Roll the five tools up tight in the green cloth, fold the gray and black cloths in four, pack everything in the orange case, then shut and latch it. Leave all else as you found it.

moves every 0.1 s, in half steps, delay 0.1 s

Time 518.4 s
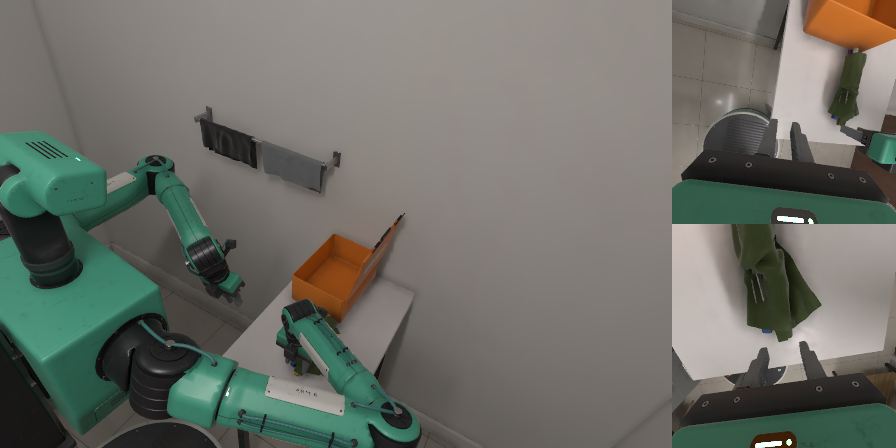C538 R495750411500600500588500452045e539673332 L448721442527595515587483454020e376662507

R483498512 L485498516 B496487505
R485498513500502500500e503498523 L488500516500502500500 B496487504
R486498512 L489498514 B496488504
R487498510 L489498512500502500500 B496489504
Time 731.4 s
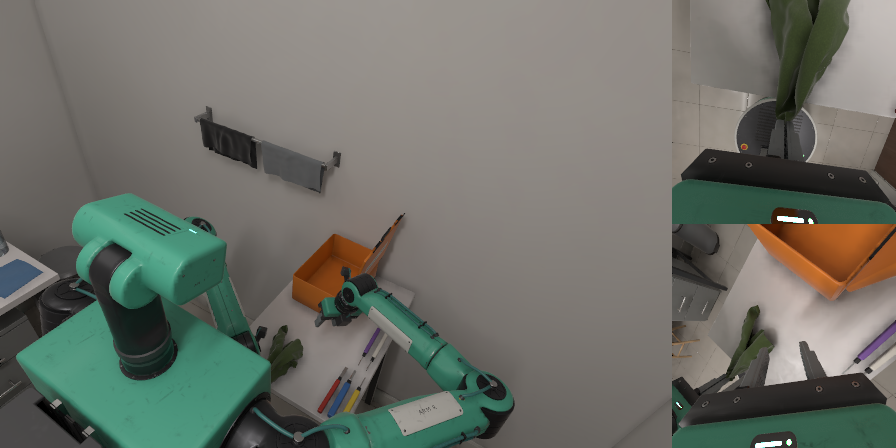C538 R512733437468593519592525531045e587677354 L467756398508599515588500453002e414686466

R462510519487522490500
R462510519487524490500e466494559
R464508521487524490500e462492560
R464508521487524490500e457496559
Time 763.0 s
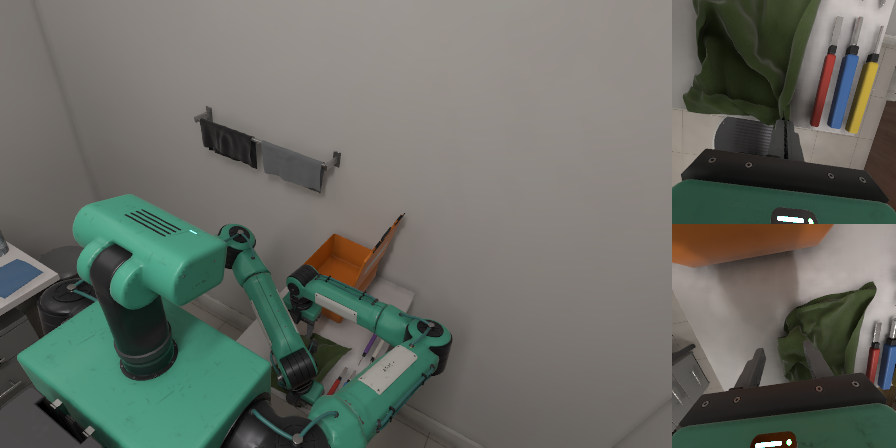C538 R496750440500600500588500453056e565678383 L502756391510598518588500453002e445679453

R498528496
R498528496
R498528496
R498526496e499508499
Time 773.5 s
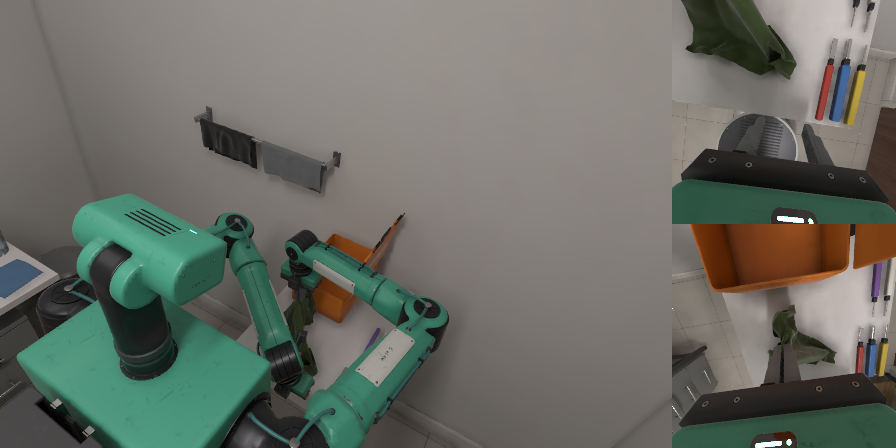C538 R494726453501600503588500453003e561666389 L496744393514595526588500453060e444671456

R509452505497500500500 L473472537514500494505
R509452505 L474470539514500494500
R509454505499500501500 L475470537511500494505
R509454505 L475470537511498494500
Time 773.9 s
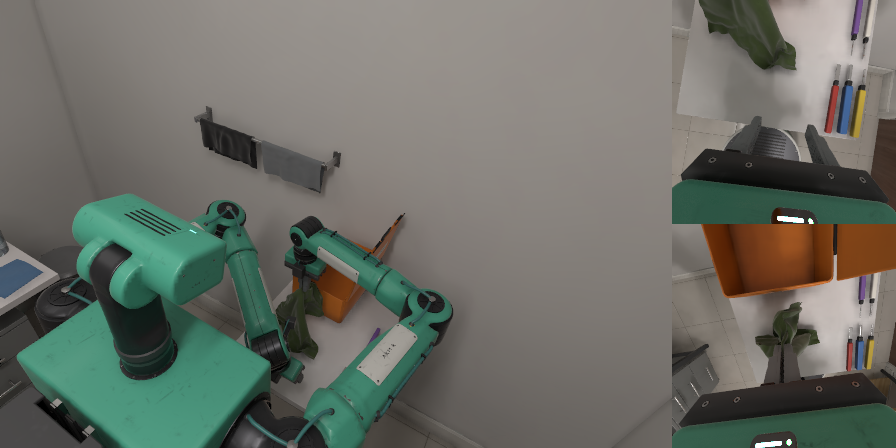C538 R496715454501600502588500453003e562660389 L490738402519592535588500453070e438664460

R509454505497500500500 L475472537511498494505
R506456506 L480472533510500496500
R503458508 L482472530507500498505
R504460507 L482470530504500498500
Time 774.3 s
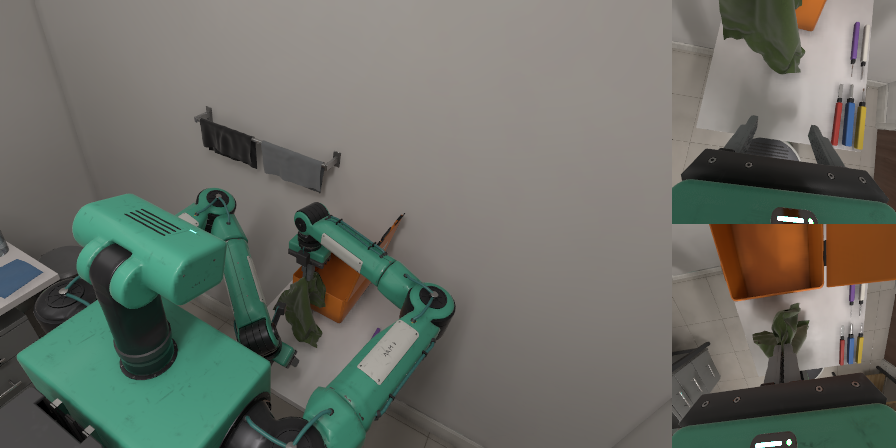C538 R498706456500600500588500453003e561656389 L486732410522588542588500453080e431658463

R504460507 L484470529504500498505
R503458508e494478503 L484470529506500497500
R504458507e494478503 L484472529506500497505
R504460507e493476502 L484472529
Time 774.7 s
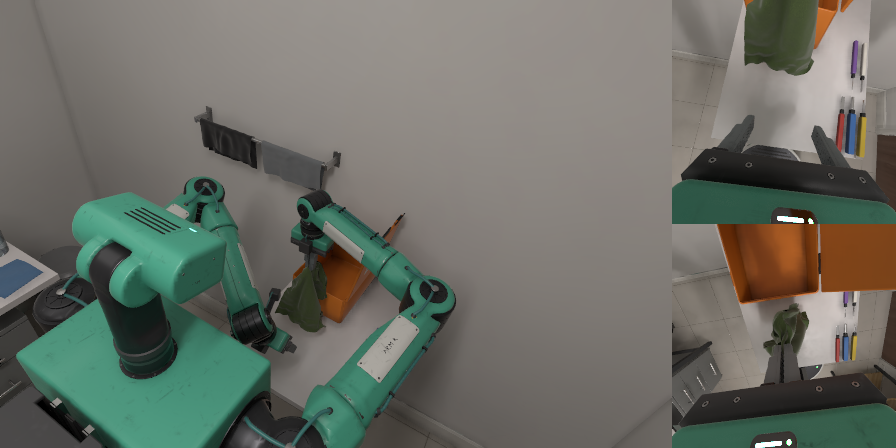C538 R499697458500600500588500453003e560651389 L482725417524586545588500453090e424652466

R504464507 L485474527504500498500
R502476504 L490482516
hold
R500498497
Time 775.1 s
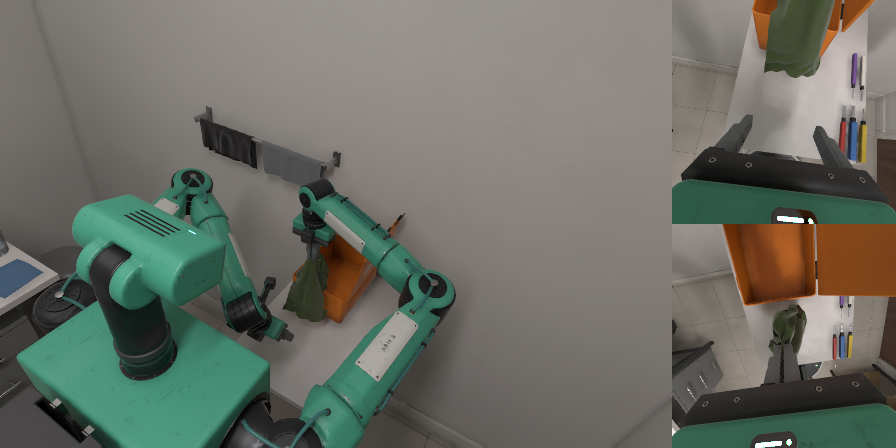C538 R500691460501600500588500453003e559647389 L479721422525585547588500453090e416648468

hold
hold
L499498499
hold
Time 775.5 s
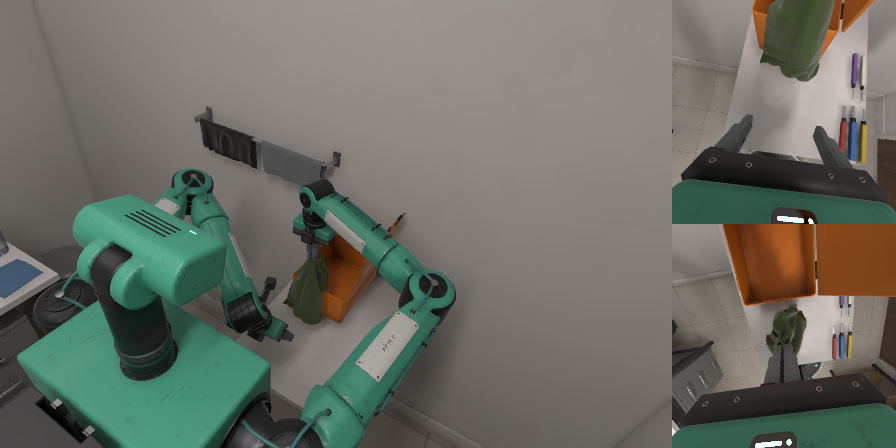C538 R500691460500600500588500453003e559647390 L480721422525585547588500453090e416648468

hold
hold
hold
hold
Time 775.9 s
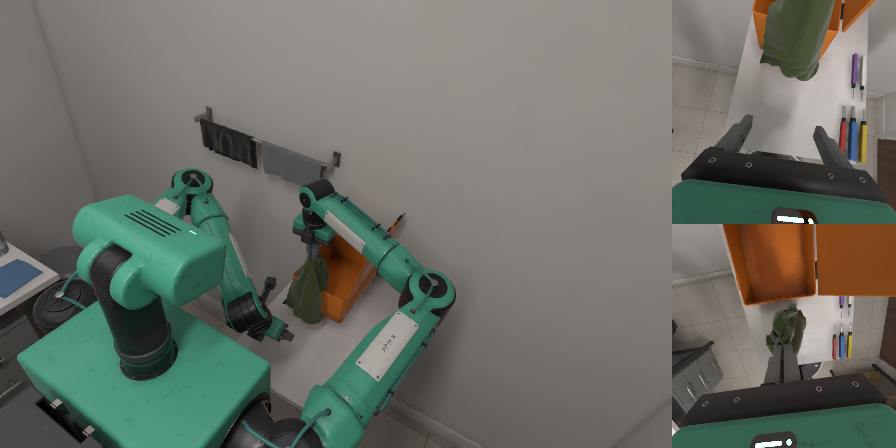C538 R500691460501600500588500453003e559647390 L479721422525585547588500453090e416647468

hold
hold
hold
hold
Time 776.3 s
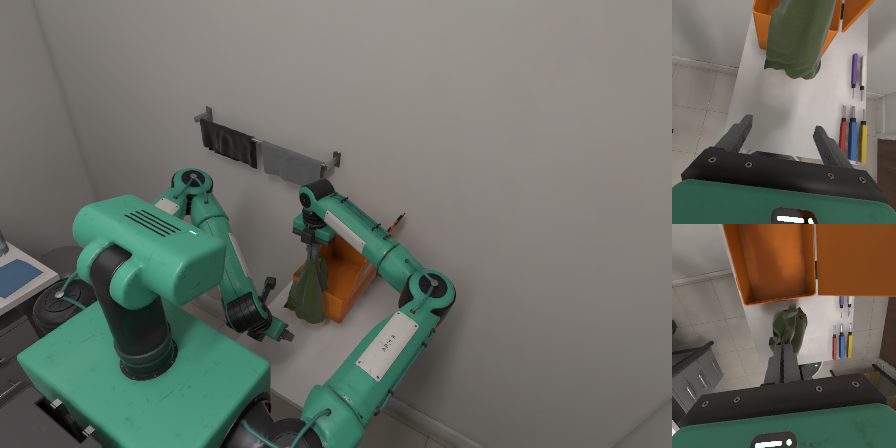C538 R500691460501600500588500453003e559647390 L479721422525585547588500453090e416647468

hold
hold
hold
hold
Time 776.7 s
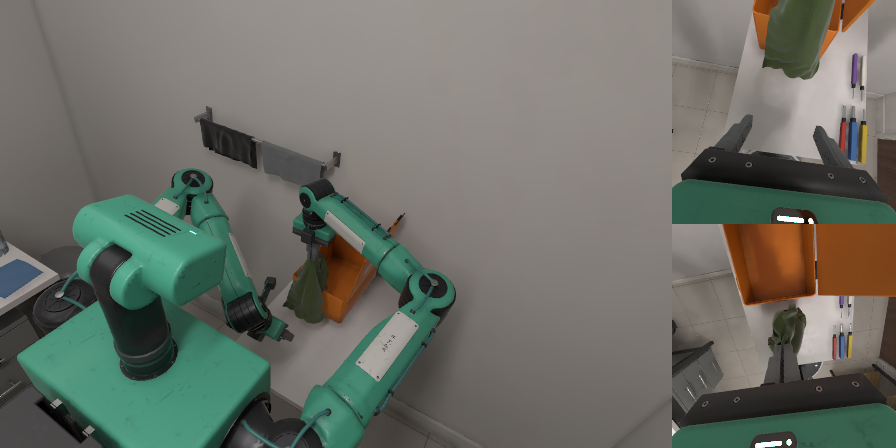C538 R500691460500600500588500453003e559647390 L479721422525585547588500453090e416647468

hold
hold
hold
hold
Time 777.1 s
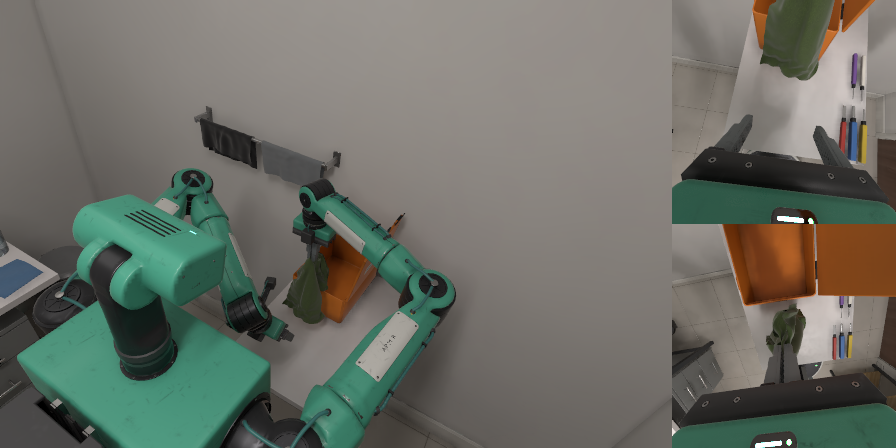C538 R500691460501600500588500453003e559647390 L479721422525585547588500453090e416647468

hold
hold
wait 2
R493498496501488501500 L493512485494500503490
R487498496501476501500 L487528473487500507480
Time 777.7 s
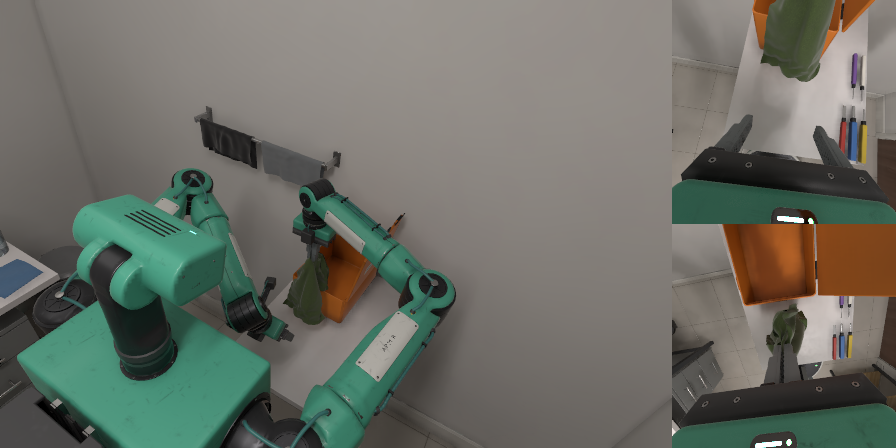C538 R500691460500600500588500453003e559647390 L479721422525585547588500453090e416647468

R486498497500472500500 L485532469485500507500
R486498497500472500500 L484532471486500506490
R484498496500472500500 L484532471487500507500
R486498495500472500500 L485532469486500509490
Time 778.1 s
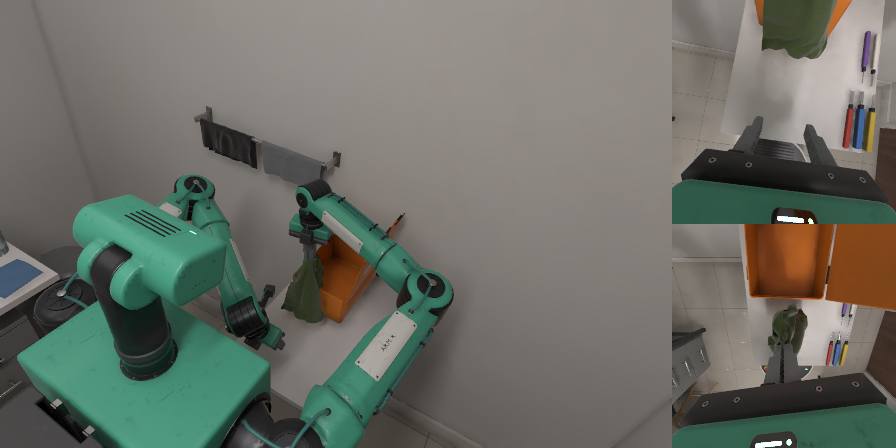C538 R497691460500600500596500472003e558647390 L477728416520590538588500453060e417653469

R486498495500472500500 L485530469485500507500
R484500496500472500500 L485530469486500506500
R482500496500470500500 L485526472489500506500
R479500496500468500500 L487518476493500504495
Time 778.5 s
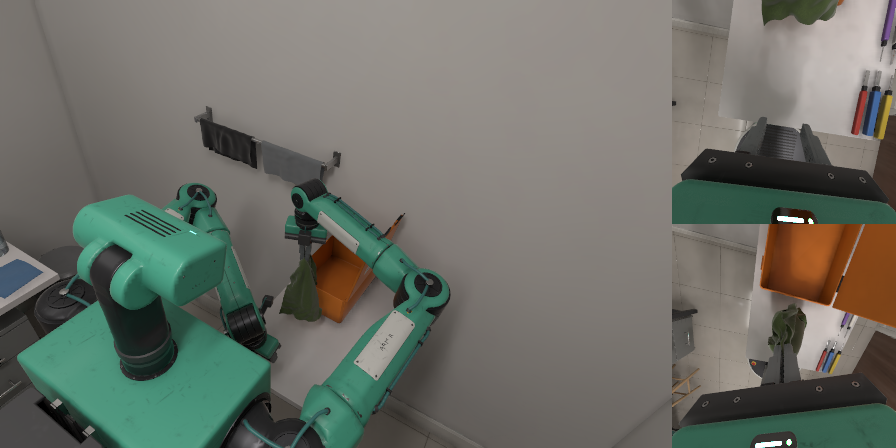C538 R494691459500600500600500493003e557648392 L473735410515595528588500453050e417660469

R477502495500466500500e489500509 L488516478493500504500
R476502493500466500500 L490518479493500504500
R476502493500466500500 L490518479494500503500
R477504495500466500500 L488516478494500503495
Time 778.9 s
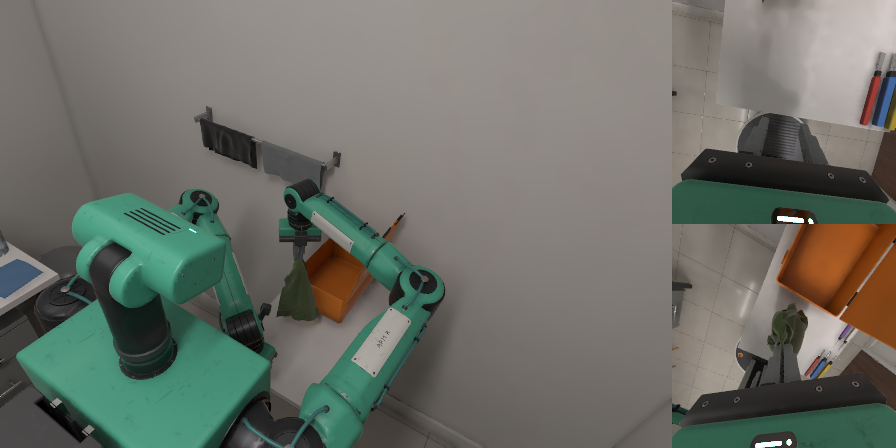C538 R489692458499600500598501519003e555648393 L471740405512597522588500453045e418664468

R477502495501466499500 L488516478493500504500
R477502495501468499500 L488518478492500503500
R477502495500468500500 L488516478493500502500
R476502496500466500500 L488516478494500503495
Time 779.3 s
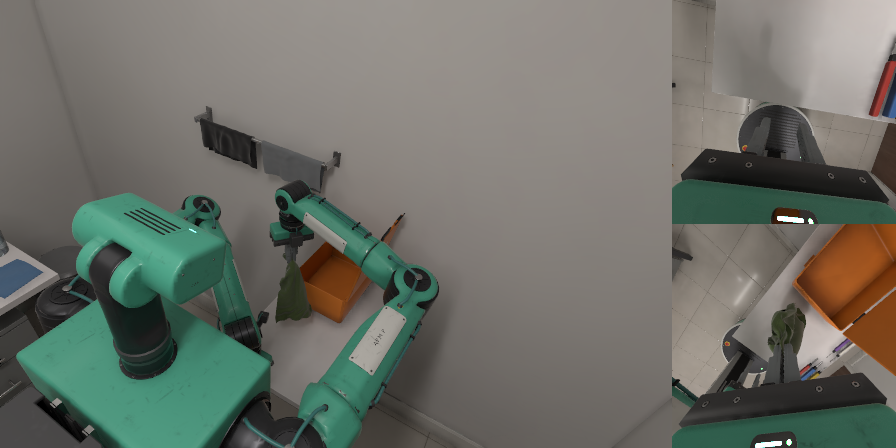C538 R484693458500600500590500543003e552649395 L469744400509598517588500453040e418669468

R477502495500466500500 L488518478493500504500
R477502495500468500500 L491516480493500504500
R479506496500472500500e487500507 L495508487
R483510498500478500500 L497502494
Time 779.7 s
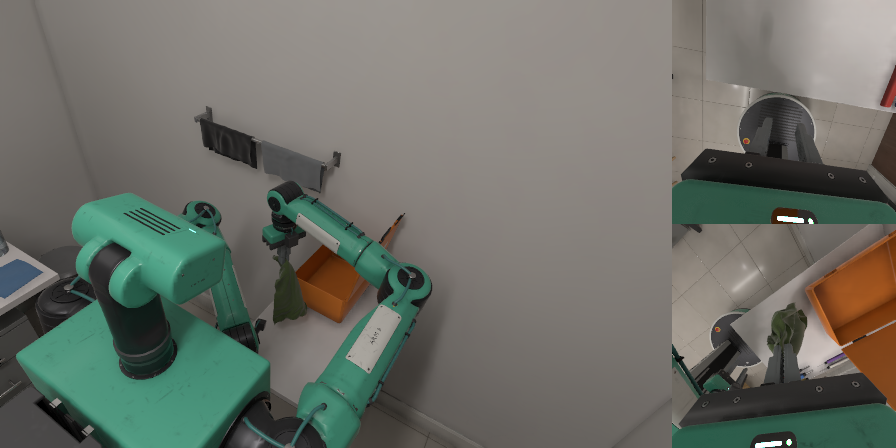C538 R479694457500600500576500565003e549651397 L466748396507599512588500453035e419673467

R486510497500482500500
R486512497500482500500
R484512499503482500500
R484512499503482500500
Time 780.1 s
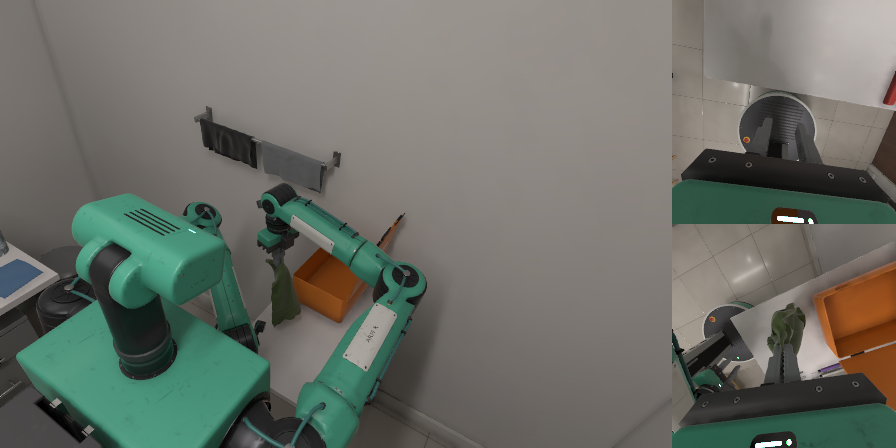C538 R476696457500600500565501576003e547651399 L466748396506599512588500453035e419673467

R484512496500482500500
R486512497500482500500
R484510499500482500500
R486512497500484500500
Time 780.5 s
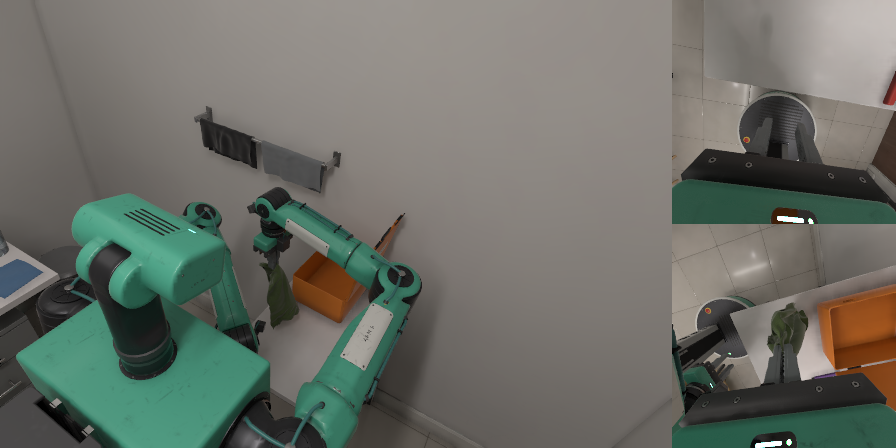C538 R472699457500600500554500584003e545653400 L466748396506599512588500453035e419673467

R497524492500490500500
R510534487
R515538487
R517540485
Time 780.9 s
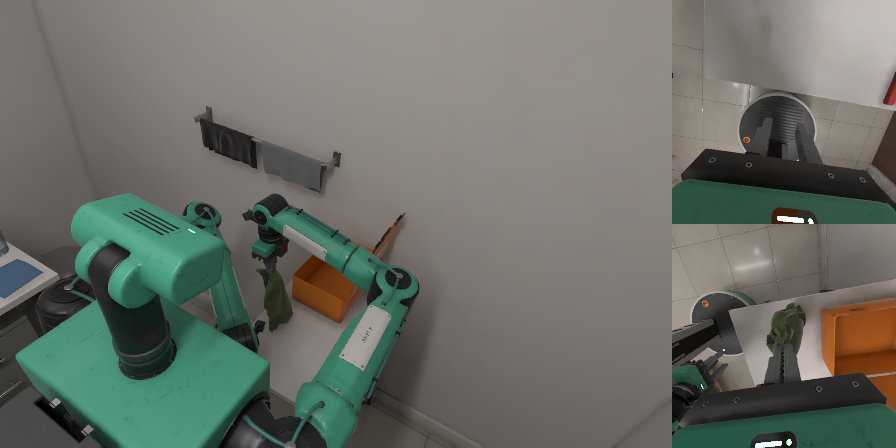C538 R471705456499600500547500588003e545657400 L466748396507599512588500453035e419673467

R514540486
R514538486e514520491
R514538486e514518491
R514540486e515520490
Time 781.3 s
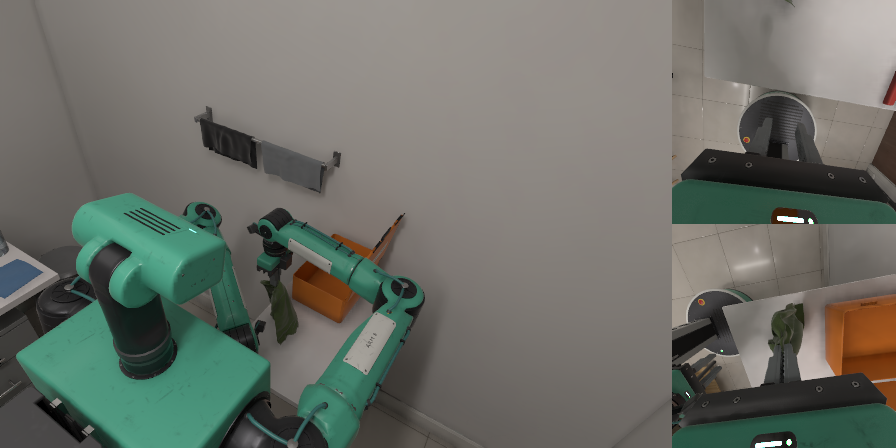C538 R475714454500600500547500588003e549662398 L466748396506599512588500453035e419673467

R515540487
R515536487
R514540486
R515540484
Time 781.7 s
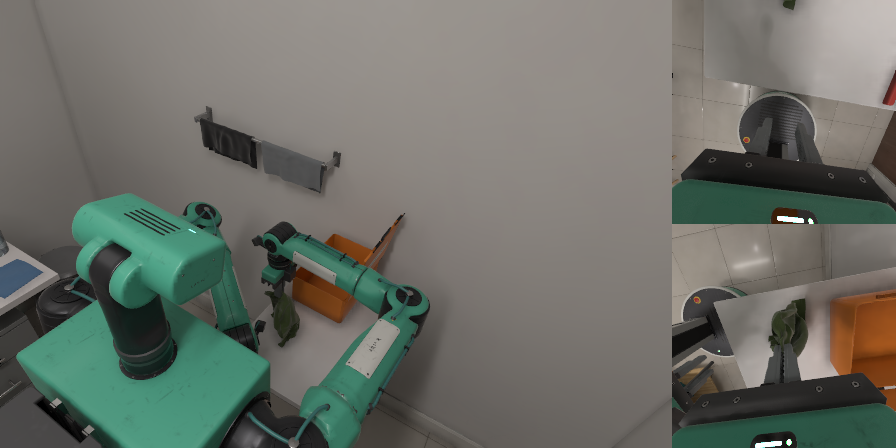C538 R478723451499600500547500588003e552666395 L466748396507599512588500453035e419673467

R522538483501500501500
R531538480503500506500
R533536477503500506500
R535536475503500506500
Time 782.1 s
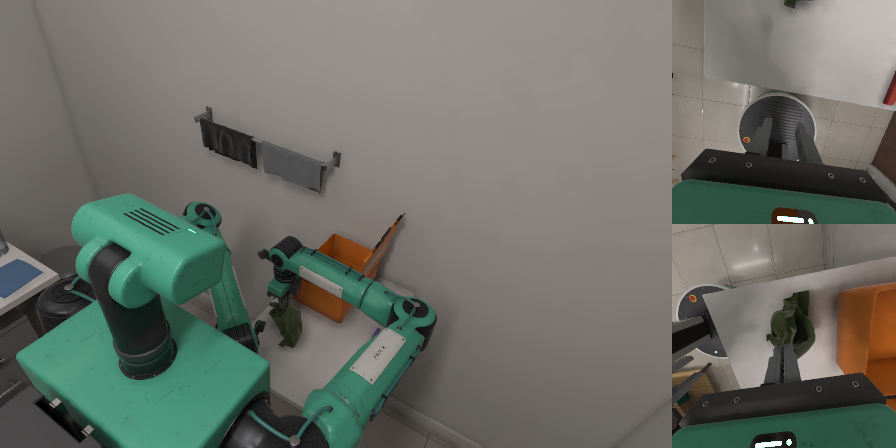C538 R483732447498600501547500588003e558672391 L466748396507599512588500453035e419673467

R533536477503500506500
R533538477503500506500e535518464
R532538478503500506500
R532536478503500506500
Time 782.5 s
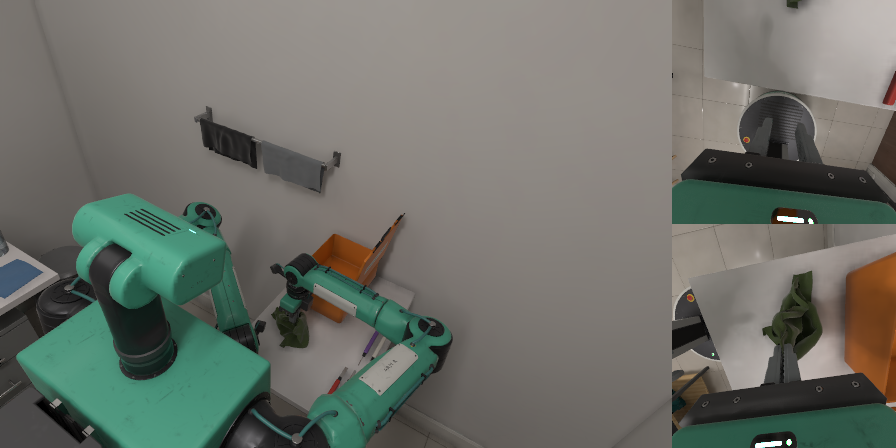C538 R491741442493600503547500588003e566677383 L466748396506599512588500453035e419673467

R533536477503500506500
R533536477503500506500
R532538475503500506500
R532538478504500504500
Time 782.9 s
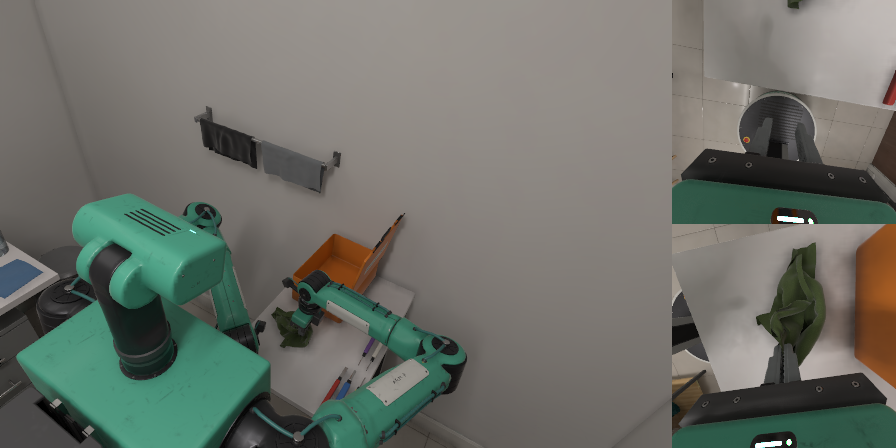C538 R498749438489599505547500588003e573682374 L466748396506599512588500453035e419673467

R532536478503500506500
R531532480503500506500
R519520485
R506506494
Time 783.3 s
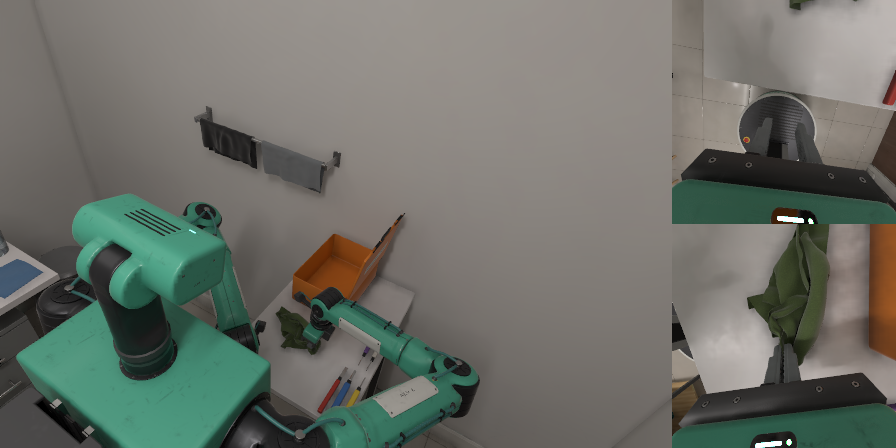C538 R506758433485598508547500588003e578686364 L466748396506599512588500453035e419673467

hold
hold
hold
hold
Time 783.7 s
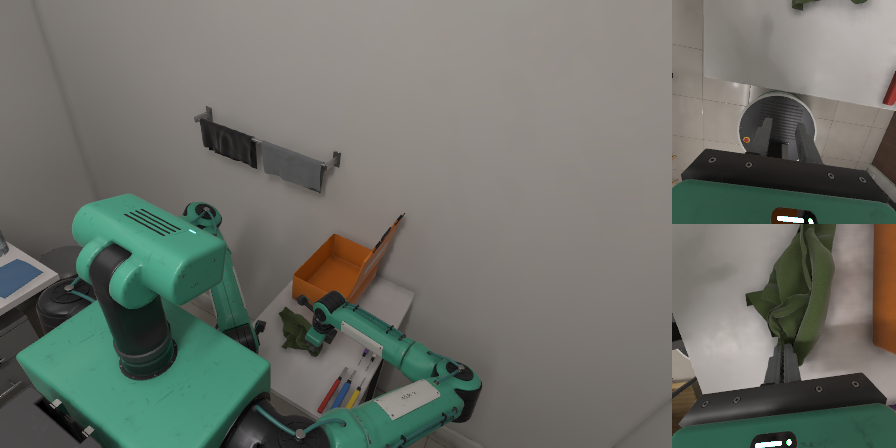C538 R506759432485598508547500588003e579687363 L466748396506599512588500453035e419673467

R499498499501500501512
R499498499500500500527
hold
R499494499500498500511
R508474494501498501500
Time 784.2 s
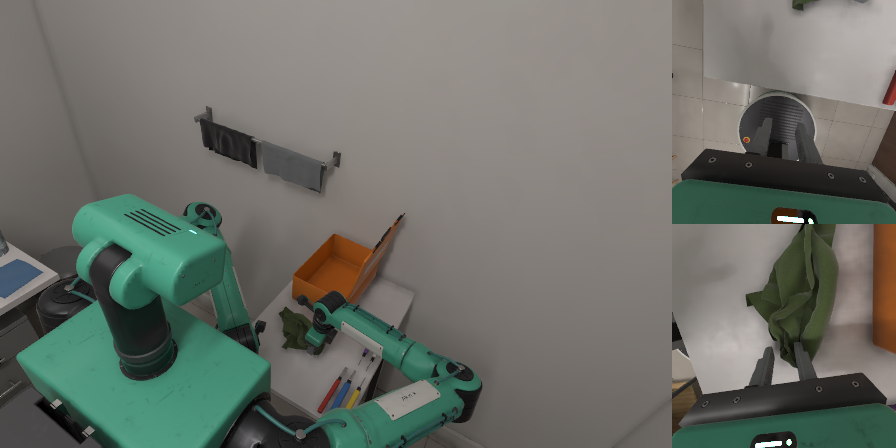C538 R506759432484598508547500588030e579687363 L466748396506599512588500453035e419673467

R515452490503500503505
R521440487503500503500e524468475
R522442485502500504514e521464478
R528448485e522472471
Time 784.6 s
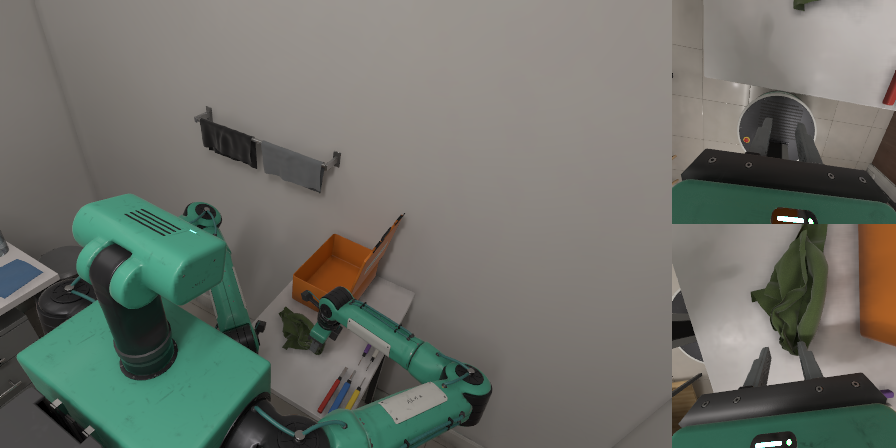C538 R510750431483598510547500588040e582682359 L466748396506599512588500453035e419673467

R534452485500500500513e521476470
R535452484e520476467
R536454482500500500513e518472470
R536454482e519474466
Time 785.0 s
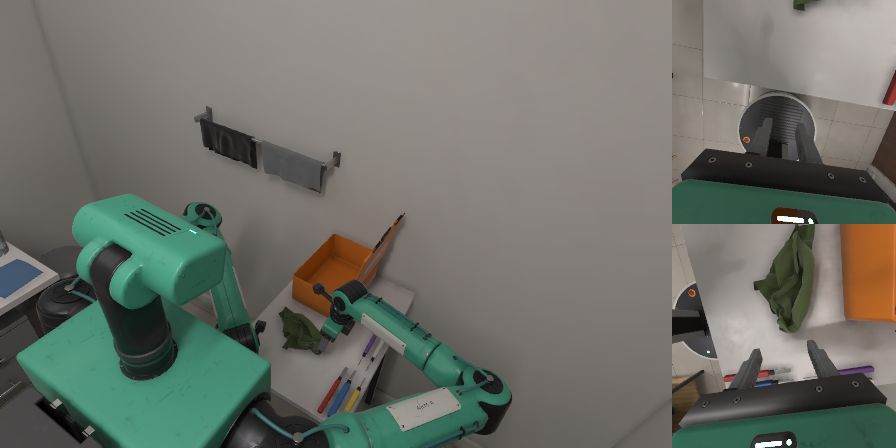C538 R517739428482598510547500588067e587676352 L466748396506599512588500453035e419673467

R535458484
R520474491
R504490496
hold
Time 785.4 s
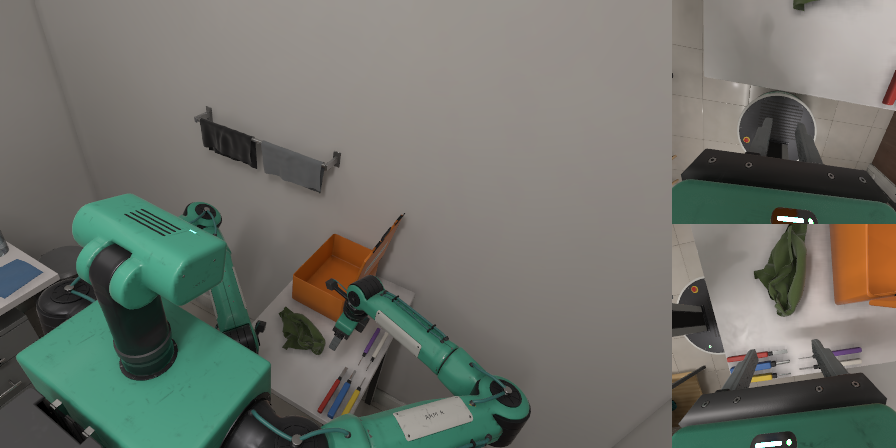C538 R524731425481598510547500588080e591671346 L466748396506599512588500453035e419673467

hold
R486500512496514499495 L503498508501500499500
R476502525494528497500 L507496518504500498500
R474502530494534497495 L509496525504500498500
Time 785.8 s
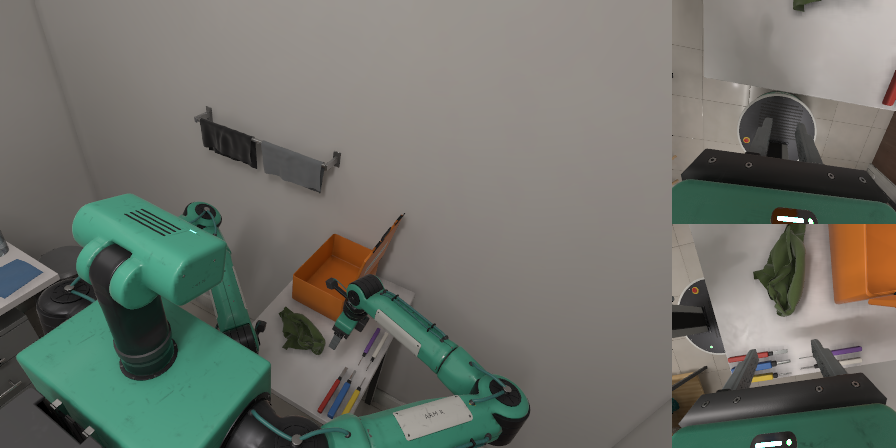C538 R523731426482598510551501586075e590671348 L467748396507599512588500453035e418673467

R475502529494534497500 L509496525503500497500
R474502527494534497495 L508494524504500496500
R474502527493534499500 L509494522506500497500
R475502526493534499495 L509496522504500498500
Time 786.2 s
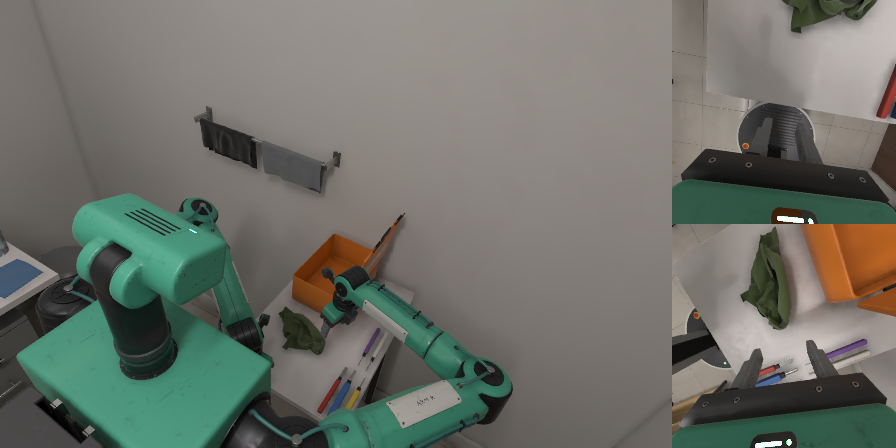C538 R518732432486599509571503570065e586672357 L469747402508598515588500453035e416670469

R477502527494534497500 L509496522504500498500
R475502529494532497495e471494547 L509496522506500497500
R474502527491532497500e471498544 L509494522
R474502527493534499495e471500542 L508494524503500497500
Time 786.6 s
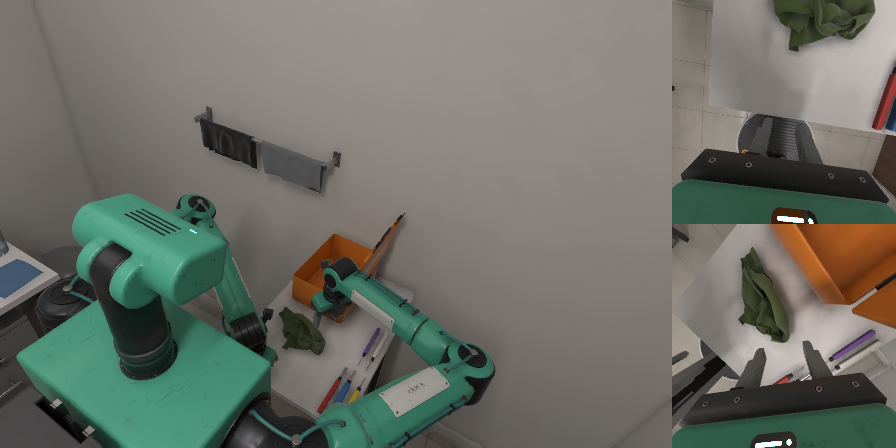C538 R513733439490599507587505549055e580672367 L471747407510598519588500453035e414668469

R474502527494534497500e471500539 L508496524506500497500
R475504526496534496500 L509498522506500497500
R472508526497532497495 L509500522504500498500
R471510525499532499500 L509502522504500498500
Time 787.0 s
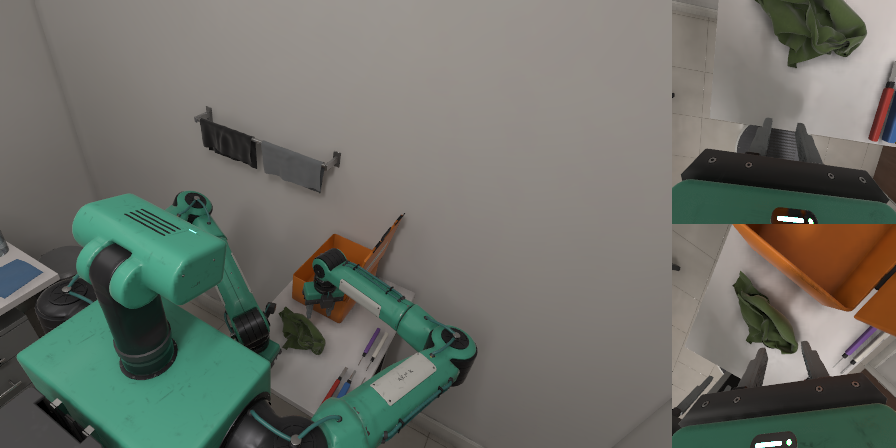C538 R507734445494600504597505525050e574672375 L473746413512597522588500453035e412666470

R469510526499534499497 L509500522506500497500
R471510528497534497500 L509500522
R472510526497534497500 L509500522503500497500
R471510525499534499500 L509500522504500496500
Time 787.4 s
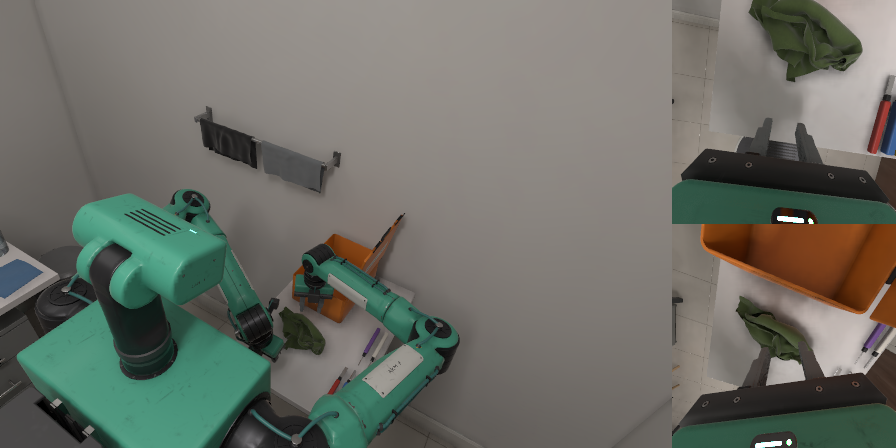C538 R501737451496600503600504499042e567674383 L476747418513596525588500453035e411665470

R471508525499534499495 L509500522506500497500
R472508526498534496500 L509500522504500498500
R472508526498532496497 L509500522504500498500
R471510525497532497500e461502529 L510500524504500498500
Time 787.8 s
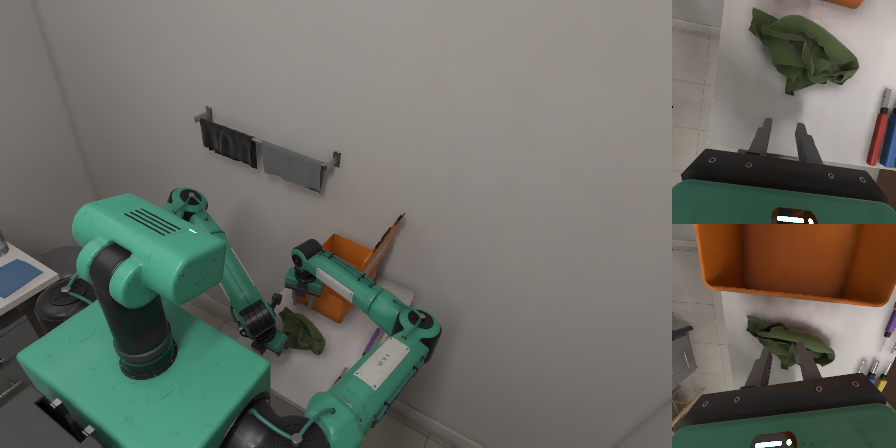C538 R495739458499600501596502473037e559676389 L478747424515595528588500453035e409665471

R472510523499532499500 L510502521504500498500
R476514519500530500500 L510502521
R482518513500524500500 L509504522501500499500
R485520510500522500500 L510506521
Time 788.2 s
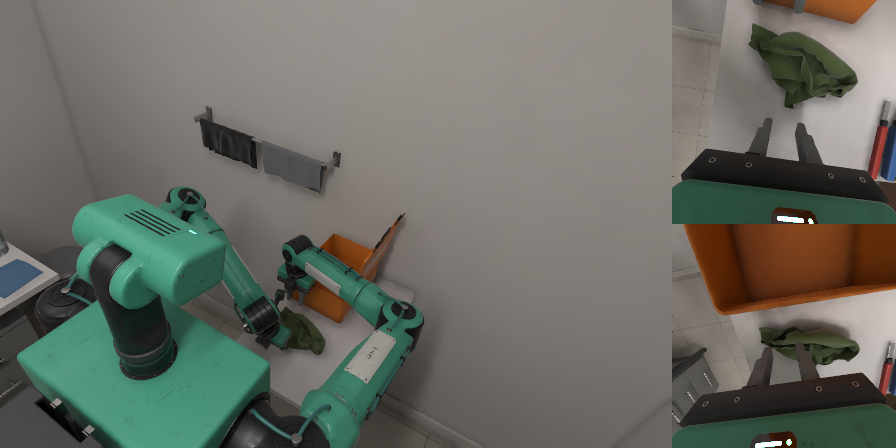C538 R489742463500600499587500450034e551678395 L480747429515594530588500453035e408664471

R483522509501522499500 L510506521
R482520510503522500500 L510504524
R483520512501522501500 L509504522
R482520510500522500500 L510506521
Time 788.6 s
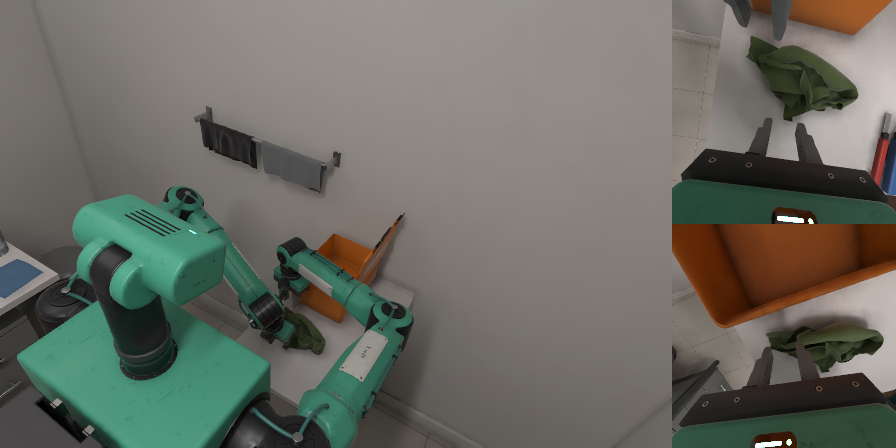C538 R485747466501600500577499436034e546681397 L482749435516594530588500453035e406664471

R483520509500522500500 L510506521
R485520510500522500500 L510504521
R485520510501522501500 L510504518
R490512504503514500500 L506502511
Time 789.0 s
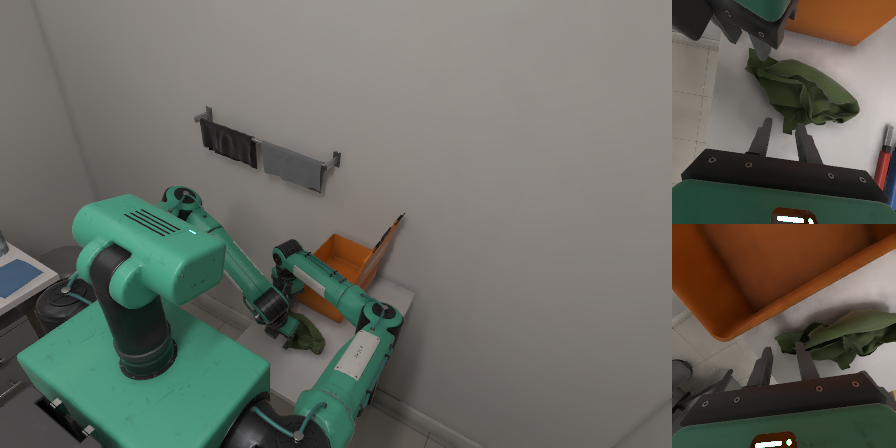C538 R482752469500600499565499424034e541685399 L484751440516594530588500453035e405664472

L503500503
R500496497500500500500
hold
hold
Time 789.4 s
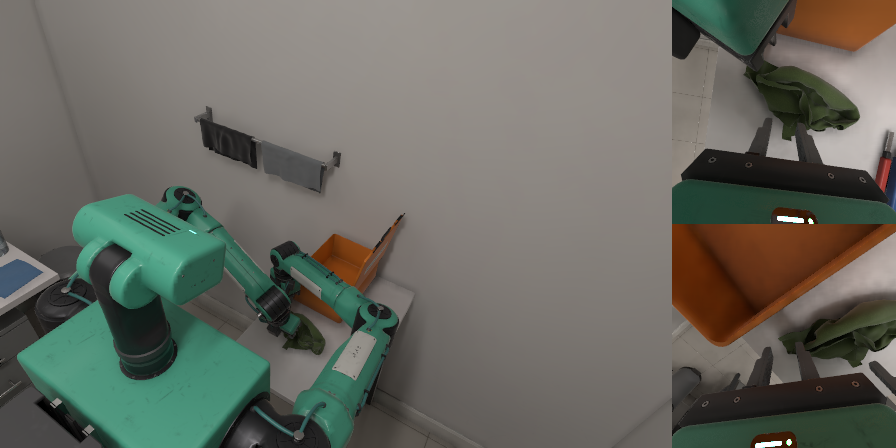C538 R480754470500600500560500420034e539686399 L485751442516594530588500453035e405665472

hold
R503498497
hold
hold
hold
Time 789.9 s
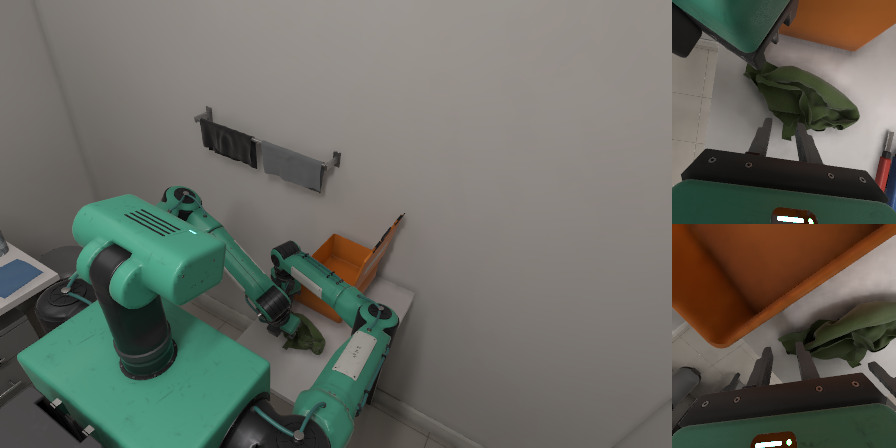C538 R481754469500600500560500420034e540686399 L485751442516594530588500453035e405665472

R504506496500486500495 L501506484494502503503e507502498
R508514491500470500500 L504512473490502504505e514506497
R511518491500466500500 L505514472489500506500e518510495
R510516493501468501497 L504514473490500507500
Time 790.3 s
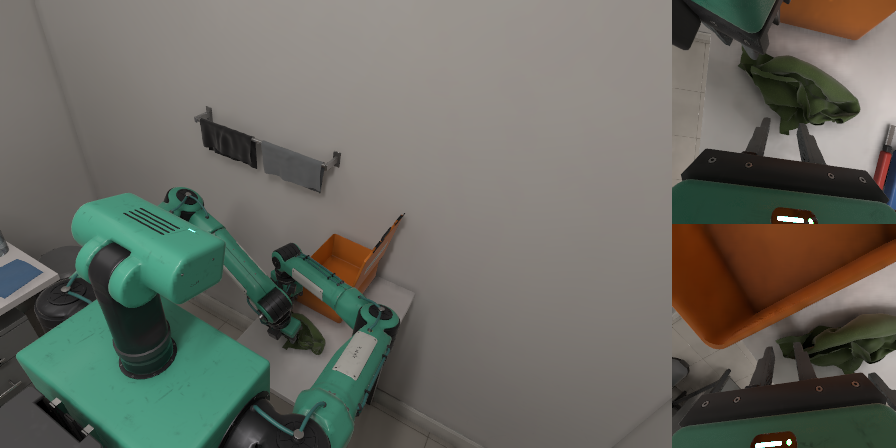C538 R482756469500600500571499430029e540686398 L486753438514596525588500453040e406665471

R506512494501480501500 L501514482493500504500
R501512496 L500516492
R500512497 L498518496
R501512499 L498516496
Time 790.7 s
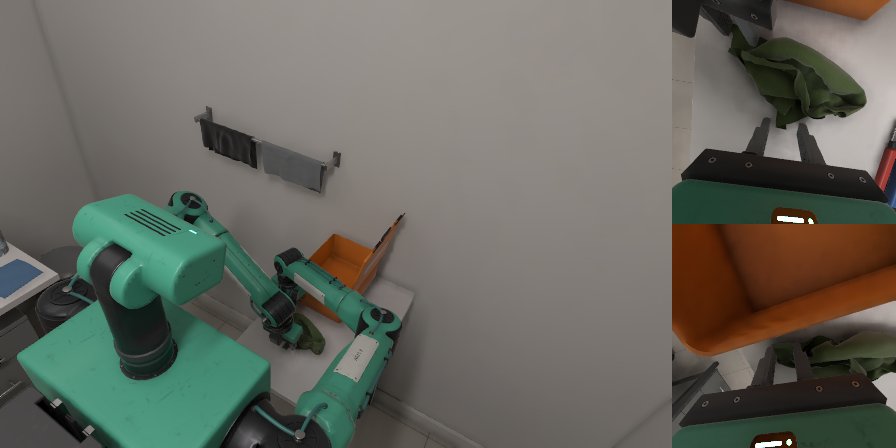C538 R483759468500600500579500439026e541688397 L486757435511597521588500453040e409668471

R503510497e494500503 L501516496
R503510497 L501514496
L498508496
hold
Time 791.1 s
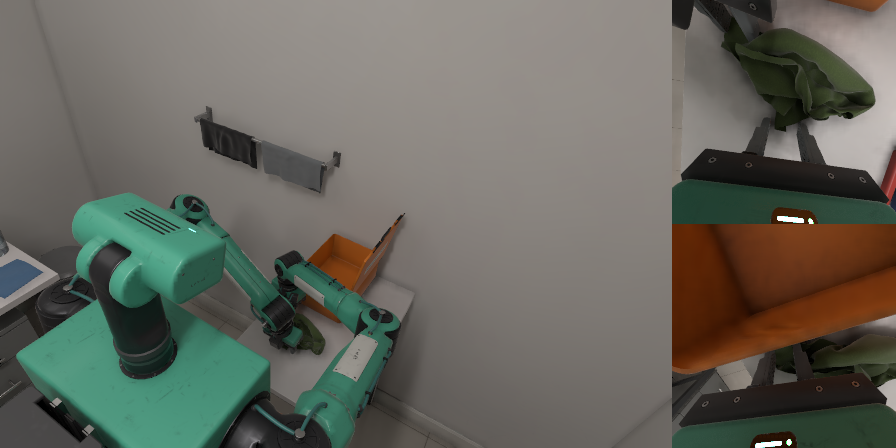C538 R483762468500600500579500439026e541688397 L486760435511597521588500453040e410670470

hold
L500498500500500500494
hold
hold
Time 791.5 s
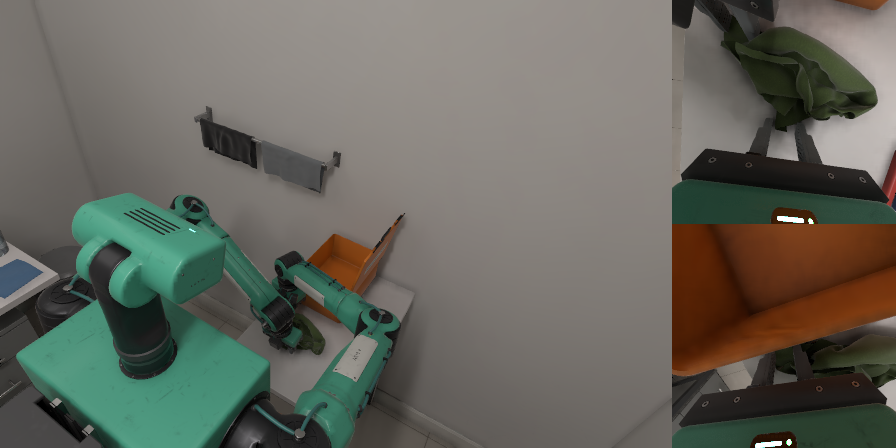C538 R483762468500600500579500439026e541688397 L486761435511597521588500453034e409670470

L500498497
L500498497500500500494
hold
L500498497500500500494
hold
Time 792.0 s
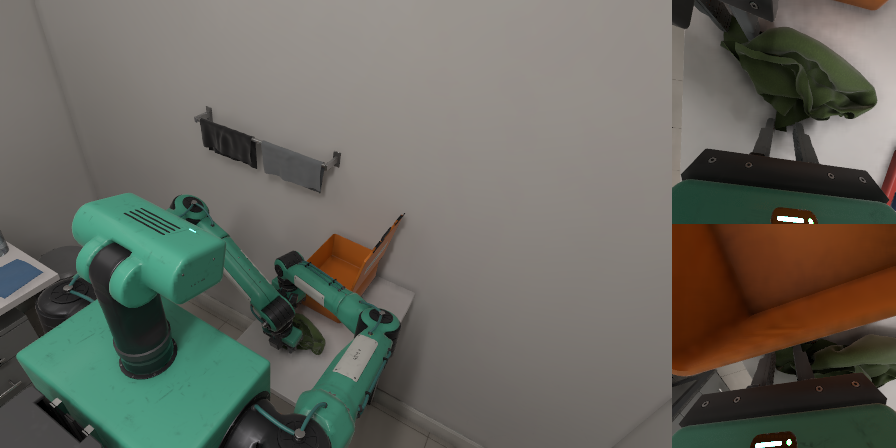C538 R483762468500600500579500438026e541688397 L486761435511597521588500453028e409670470

L499500499501500499494
hold
hold
hold
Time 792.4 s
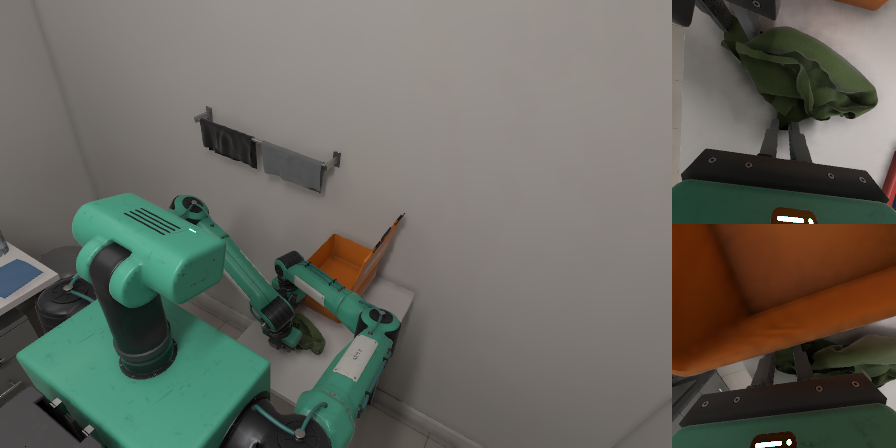C538 R483762468500600500579500438026e541688397 L486761435512597521588500453016e409670470

L500498497501500501494
hold
L501498499500500500497
hold
